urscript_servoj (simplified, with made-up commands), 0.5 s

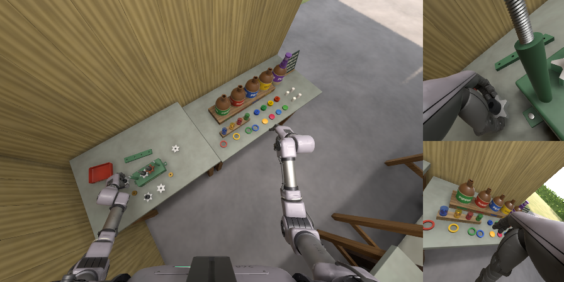R joints 5 15 100 13 -68 3, 514 -351 219, 0 0 -100, 100 0 0, 96, tips 15 -12 123, 26 105 124, 5 106 125, -16 106 122, -40 102 103. L joints -17 28 67 -2 -22 51, 306 556 18, 0 0 -100, -82 -57 0, 43, tips 14 -18 124, 23 -75 125, 5 -77 126, -13 -70 122, -33 -71 110. Torso joints 706. Base. Camera 216 0 954, 36 0 -93, 0 -100 0
right: servoj([0.0936, 0.2550, 1.7469, 0.2334, -1.1891, 0.0472])
right: rq_move(0)
right: set_thumb([0.015, -0.012, 0.123])
right: set_index([0.026, 0.105, 0.124])
right: set_middle([0.005, 0.106, 0.125])
right: set_ring([-0.016, 0.106, 0.122])
right: set_little([-0.040, 0.102, 0.103])
left: servoj([-0.2938, 0.4881, 1.1639, -0.0290, -0.3837, 0.8933])
left: rq_move(139)
left: set_thumb([0.014, -0.018, 0.124])
left: set_index([0.023, -0.075, 0.125])
left: set_middle([0.005, -0.077, 0.126])
left: set_ring([-0.013, -0.070, 0.122])
left: set_little([-0.033, -0.071, 0.110])
set_torso([0.706])
set_base([0.000, 0.000, 0.0000])

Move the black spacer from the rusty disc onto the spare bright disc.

left: servoj([-0.4830, 0.6481, 1.5356, 0.0326, -0.5877, 1.0170])
left: rq_move(138)
left: set_thumb([0.015, -0.017, 0.125])
left: set_middle([0.005, -0.076, 0.125])
left: set_ring([-0.013, -0.076, 0.122])
left: set_little([-0.034, -0.076, 0.110])
set_base([0.000, 0.000, -0.0002])
